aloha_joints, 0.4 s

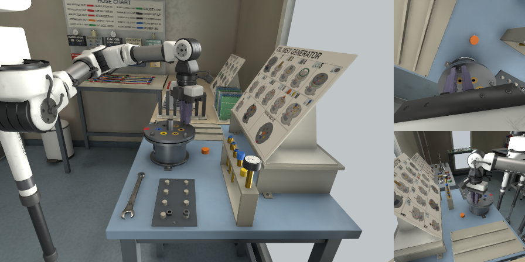R joints -74 101 76 115 74 98 108, 649 110 969, 0 0 -100, 47 -88 0, 12. Torso joints 575. Camera 485 -579 1237, 26 88 -40, 96 -27 5
[-1.299, 1.763, 1.320, 2.012, 1.288, 1.710, 1.893, 0.11, 0.575]

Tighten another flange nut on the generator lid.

[-1.283, 1.709, 1.288, 2.015, 1.323, 1.762, 2.716, 0.20, 0.575]
